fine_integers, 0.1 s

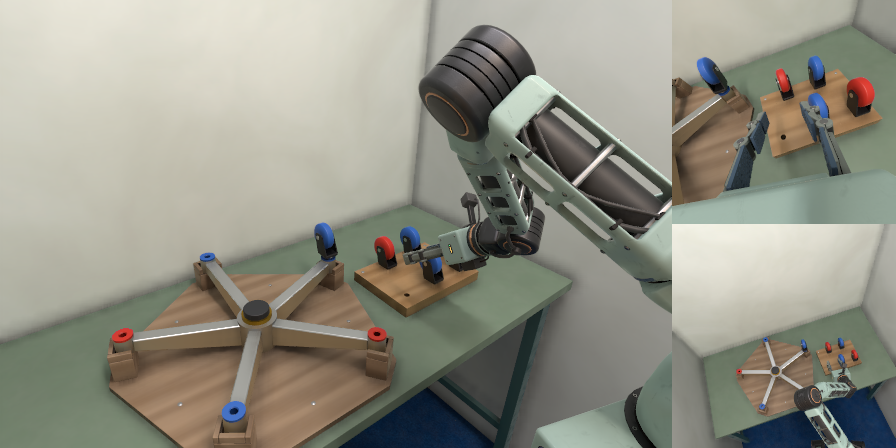R 595 22 139, 79 16 -59, 20 -98 0, 57. Base. Camera -143 488 647, 84 -29 -46, -32 -95 1
59546,2242,13910,-27157,-2702,-13755,5737,0,0,0

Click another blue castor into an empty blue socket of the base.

58674,-2173,11710,-26673,-3568,-13697,5737,1,-2,0
